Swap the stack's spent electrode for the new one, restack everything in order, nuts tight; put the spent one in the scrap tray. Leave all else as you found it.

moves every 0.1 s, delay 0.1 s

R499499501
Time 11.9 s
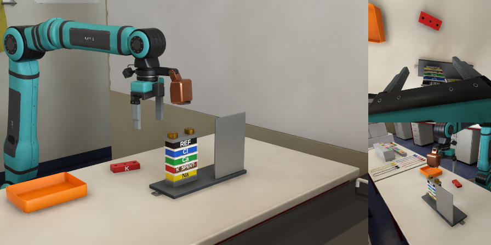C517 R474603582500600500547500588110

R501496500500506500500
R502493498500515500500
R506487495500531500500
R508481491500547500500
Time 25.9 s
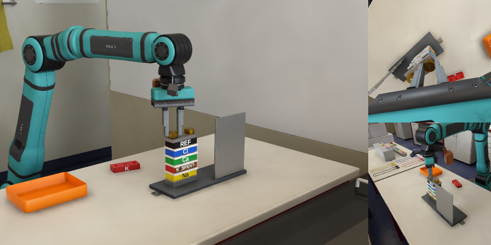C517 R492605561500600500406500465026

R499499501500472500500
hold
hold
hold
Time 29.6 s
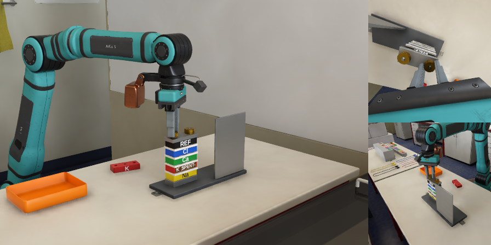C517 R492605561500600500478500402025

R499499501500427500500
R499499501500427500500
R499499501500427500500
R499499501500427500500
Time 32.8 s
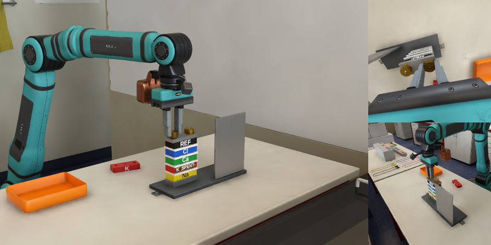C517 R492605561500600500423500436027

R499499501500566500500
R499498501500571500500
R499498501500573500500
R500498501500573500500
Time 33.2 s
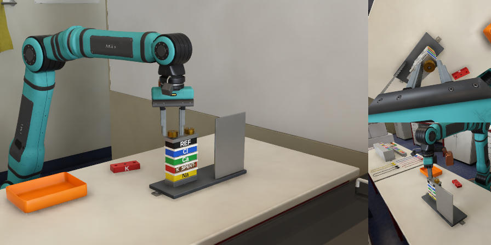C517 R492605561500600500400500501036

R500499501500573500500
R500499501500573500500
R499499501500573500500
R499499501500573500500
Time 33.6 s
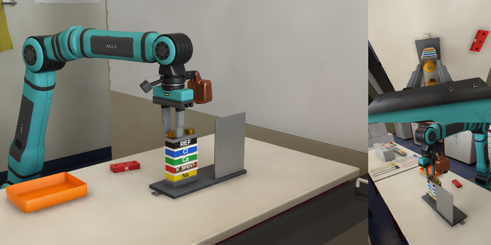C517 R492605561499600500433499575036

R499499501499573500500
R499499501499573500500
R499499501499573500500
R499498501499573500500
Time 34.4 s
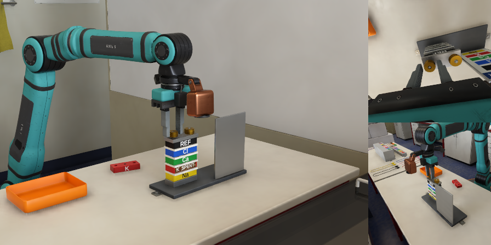C517 R492605561500600501581500559036

R499499501499573500500
R499498501499573500500
R499498501500573500500
R500499501500573501500
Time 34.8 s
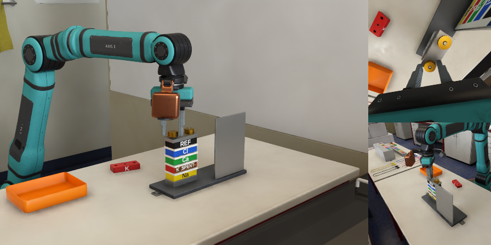C517 R492605561500600500598500479036

R500499501500573501500
R500499501500573501500
R499499501500573500500
R499498501500573500500
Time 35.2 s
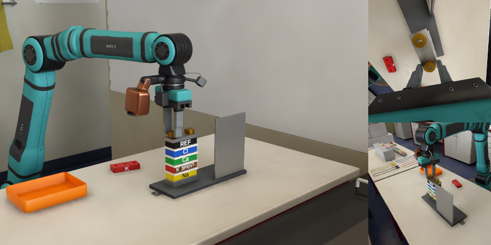C517 R492605561500600500550500414036

R499498501500573500500
R500498501500565500464
R500499501500527500500
R499499501500482500500
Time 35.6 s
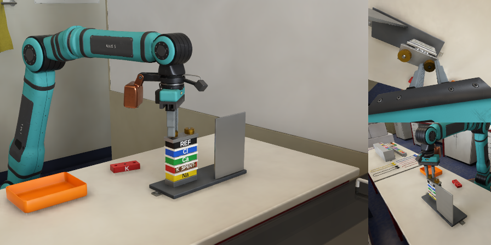C517 R492604561500600500474500404026

R499499501500446500500
R499499501500431500500
R499499501500427500500
R499499501500427500500
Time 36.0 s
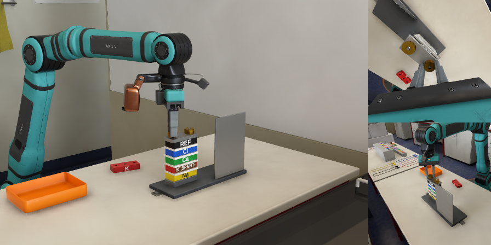C517 R492604561500600500527500404026

R499499501500427500500
R499499501500427500500
R499499501500427500500
R499499501500427500500
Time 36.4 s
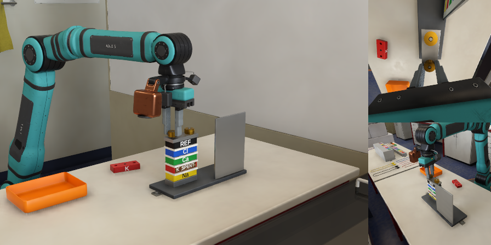C517 R492604561500600500589500455026

R499499501500427500500
R499499501500427500500
R499499501500427500500
R499499501500427500500
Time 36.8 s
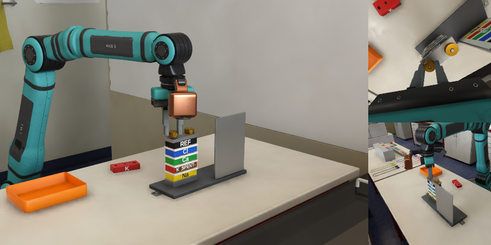C517 R492604561500600500593500536026

R499499501500427500500
R499499501500427500500
R499499501500427500500
R499499501500427500500
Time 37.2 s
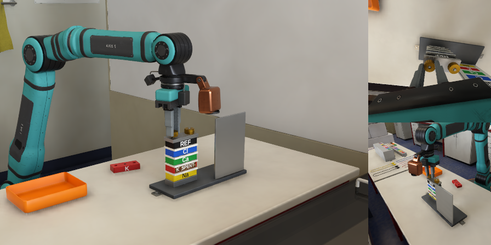C517 R493604561500600500536500593026

R499499501500427500500
R499499501500427500500
R499499501500427500500
R499499501500427500500
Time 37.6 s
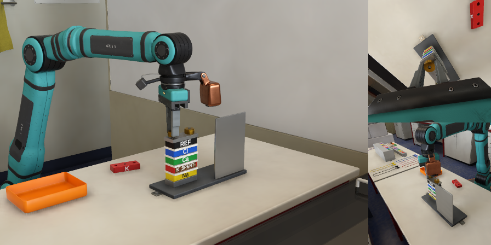C517 R493604561500600500455500589026

R499499501500427500500
R499499501500426500500
R499499501500426500500
R499499501500427500500
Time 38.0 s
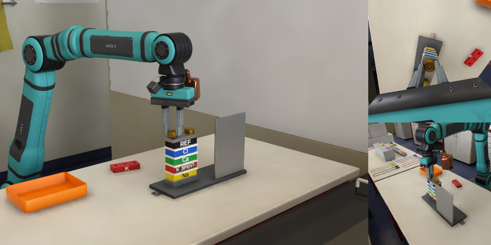C517 R492604561500600500403500526026

R499499501500427500500
R499499501500431500500
R499499501500450500500
R499499501500473500500
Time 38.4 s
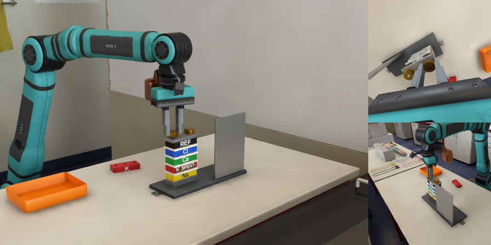C517 R492604561500600500415500448026

hold
hold
hold
hold
R499499501500521500510
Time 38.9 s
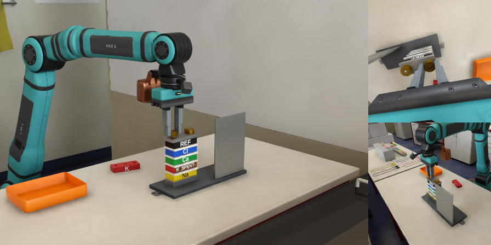C517 R492604561500600500423500436026

R499499501500543500500
R499499501500561500500
R500499501500567500500
R500499501500568500500
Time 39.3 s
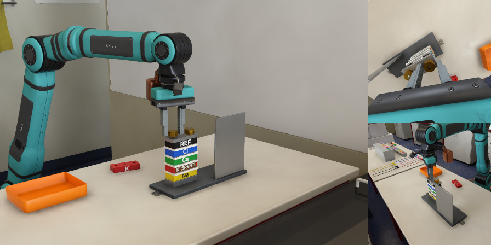C517 R492604561500600500405500468036

R500499501500568500500
R499498501500568500500
R499498501500568499500
R499498501500568499500
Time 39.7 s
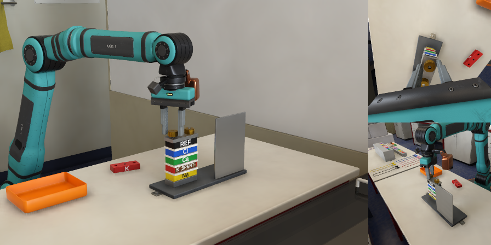C517 R492604561499600500410499543036

R499499501500568500500
R499499501500568500500
R499499501499568500500
R499499501499568500500
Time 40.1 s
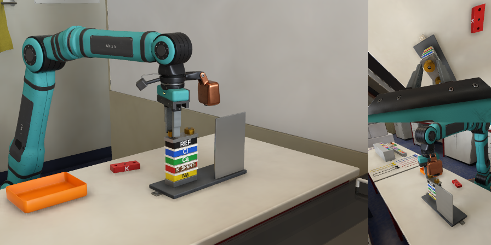C517 R492604561500600501466499594036

R499498501499568500500
R500498501500568500500
R500499501500568500500
R500499501500569500500
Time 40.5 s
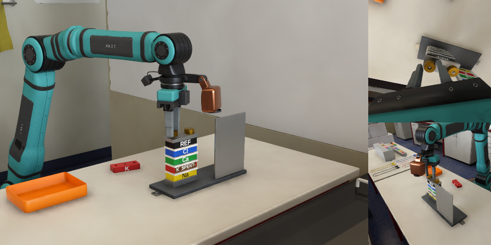C517 R492604561500600500542500591036

R499499501500569500500
R499498501500568500500
R499498501500568500500
R499498501500568501500
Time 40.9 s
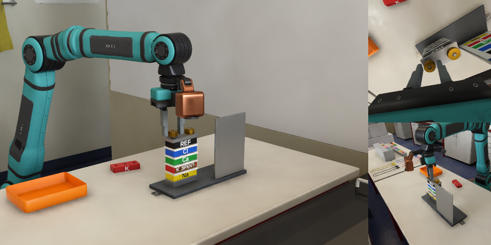C517 R492604561500600501594499534036

R500499501500561501464
R500499501499525501500
R500499501499483500500
R499499501500449500500
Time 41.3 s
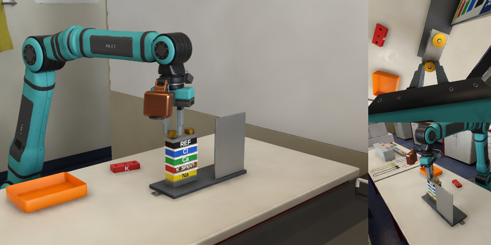C517 R492604561500600501595500469026

R499499501500435500500
R499499501500432500500
R499499501500432500500
R499499501500432500500
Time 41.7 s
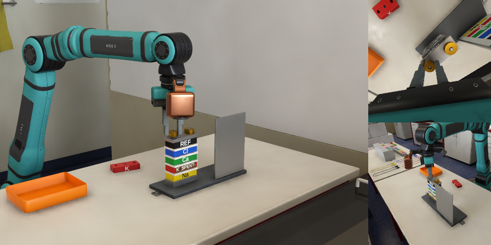C517 R492604561500600500595500530026

R499499501500432500500
R499499501500432499500
R499499501500432500500
R499499501500432500500
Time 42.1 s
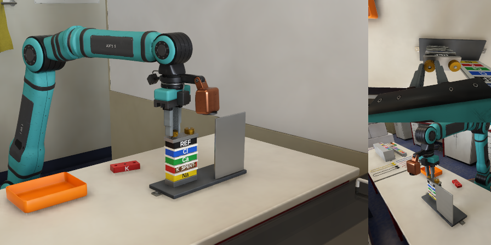C517 R492604561500600500547500588026

R499499501500432500500
R499499501500432500500
R499499501500431500500
R499499501500431500500
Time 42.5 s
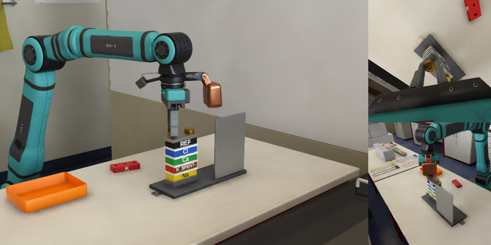C517 R492604561500600500471500596026

R499499501500432500500
R499499501500432500500
R499499501500432500500
R499499501500432500500
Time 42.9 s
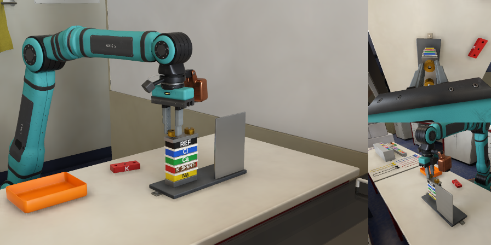C517 R492604561500600500412500548026

R499499501500432500500
R499499501500432500500
R499499501500435500500
R499497501500453500500
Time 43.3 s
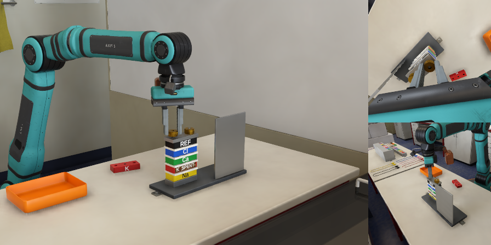C517 R492604561500600500404500472026

R499495501
R499495501500491501500
hold
hold
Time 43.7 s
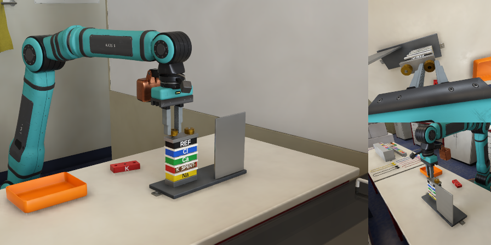C517 R492603561500600500423500436026

hold
R500490501
R499481501500502500500
R495469501500510500500
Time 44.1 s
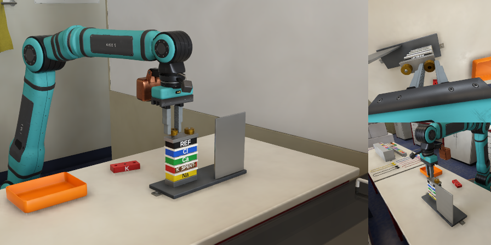C517 R492603561500600500424500435026

R489463501500521500500
R480469501500538500500
R473481502500553500500
R467495502500563500500
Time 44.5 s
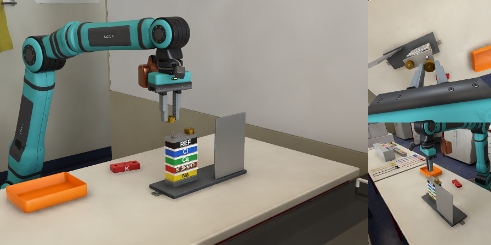C517 R490593561500600500412500452026

R465504502499567500500
R465510502499569500500
R466513502500569500500
R466516502500569500500
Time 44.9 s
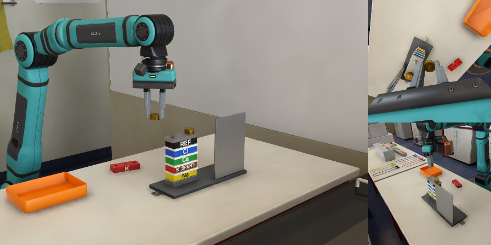C517 R479593562500600500403500523026

R465517502500569500500
R465521502500569500500
R465524502499569500500
R465530502499569500500
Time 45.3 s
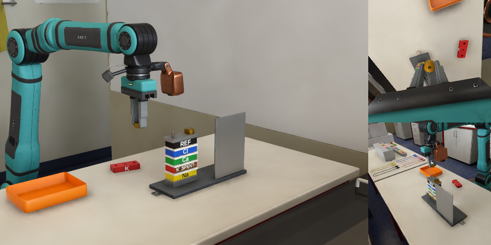C517 R468599562500600501448499586026

R466535502499569500500
R466545502500567500500
R468553502500564500500
R473562502500554500500
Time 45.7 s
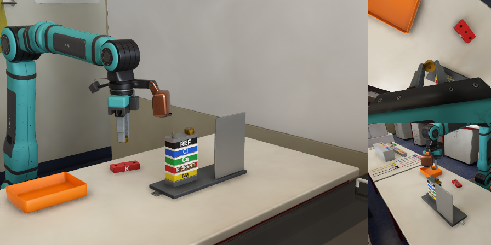C517 R457610562500600500524500597026

R479565502499542500500
R486561502499527501500
R492553502499515501500
R496540501500507500500
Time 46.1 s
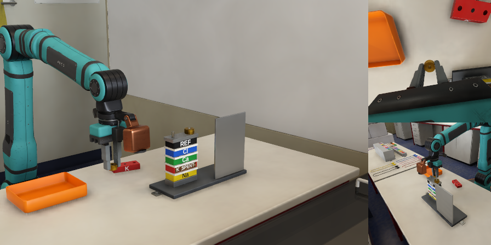C517 R449632562500600500570500571026

R498528501
R499515501
hold
R500501501
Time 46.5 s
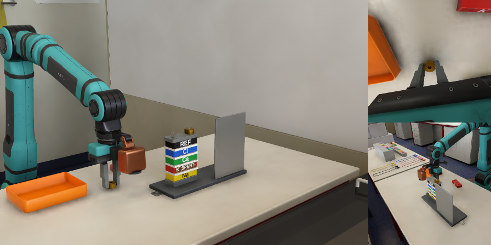C517 R448643562500600501575500566026

hold
hold
R500500501500500500520
hold
hold
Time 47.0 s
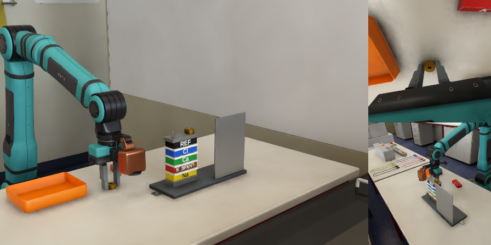C517 R448644562500600500575500566041

hold
R499493501
R500485501
R503469501500504500500
